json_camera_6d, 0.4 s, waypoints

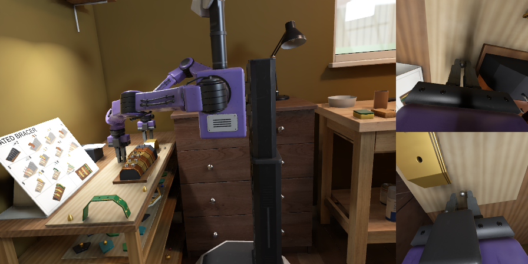R -287 55 1581, 8 97 23, -100 7 7, 26. L -369 134 1319, 8 97 23, 100 -6 -7, 13. Base. Camera 444, -8 -97 -24
{"right": {"position": [-0.287, 0.055, 1.581], "rotation": [-0.051, 0.239, -0.970, -0.995, 0.066, 0.068], "gripper": 0.026}, "left": {"position": [-0.369, 0.134, 1.319], "rotation": [0.052, -0.239, 0.970, 0.996, -0.061, -0.068], "gripper": 0.013}, "base": [0.000, 0.000, 0.000]}

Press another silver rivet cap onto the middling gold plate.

{"right": {"position": [-0.287, 0.055, 1.581], "rotation": [-0.056, 0.239, -0.969, -0.995, 0.064, 0.073], "gripper": 0.026}, "left": {"position": [-0.341, 0.060, 1.274], "rotation": [0.050, -0.236, 0.970, 0.996, -0.066, -0.067], "gripper": 0.003}, "base": [0.000, 0.000, 0.001]}
